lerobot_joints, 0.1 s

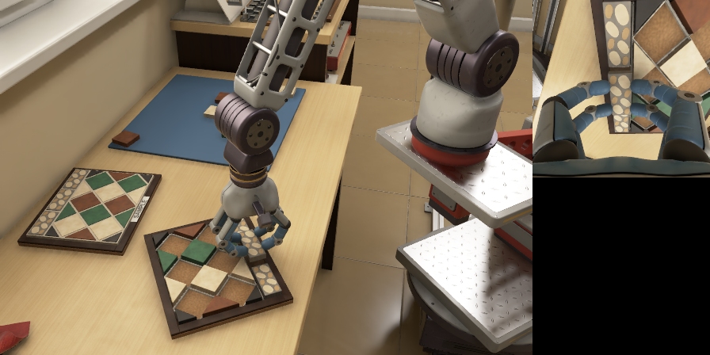R joints -4 36 116 0 29 12, 802 38 35, -1 0 -100, 99 -12 -1, 24, tips 18 -21 130, 18 19 130, -18 20 130, -18 -20 130. Torso joints 317. Base. Camera 1085 645 670, -37 -72 -59, -89 46 0
{"j1.pos": -4.4, "j2.pos": 35.9, "j3.pos": 115.7, "j4.pos": -0.2, "j5.pos": 28.8, "j6.pos": 11.6, "grip.pos": 19, "thumb_x.pos": 18.3, "thumb_y.pos": -20.8, "thumb_z.pos": 130.0, "index_x.pos": 18.4, "index_y.pos": 19.4, "index_z.pos": 130.0, "middle_x.pos": -18.4, "middle_y.pos": 19.6, "middle_z.pos": 130.3, "ring_x.pos": -18.4, "ring_y.pos": -20.2, "ring_z.pos": 130.5, "t1.pos": 317.2, "forward.pos": 0.0, "left.pos": 0.0, "turn_left.pos": 0.0}

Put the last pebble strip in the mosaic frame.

{"j1.pos": -4.4, "j2.pos": 36.3, "j3.pos": 115.8, "j4.pos": -0.2, "j5.pos": 28.3, "j6.pos": 11.5, "grip.pos": 7, "thumb_x.pos": 18.3, "thumb_y.pos": -19.4, "thumb_z.pos": 128.8, "index_x.pos": 18.4, "index_y.pos": 14.5, "index_z.pos": 127.9, "middle_x.pos": -18.4, "middle_y.pos": 13.7, "middle_z.pos": 128.1, "ring_x.pos": -18.4, "ring_y.pos": -14.1, "ring_z.pos": 127.5, "t1.pos": 317.2, "forward.pos": 0.0, "left.pos": -0.1, "turn_left.pos": 0.0}
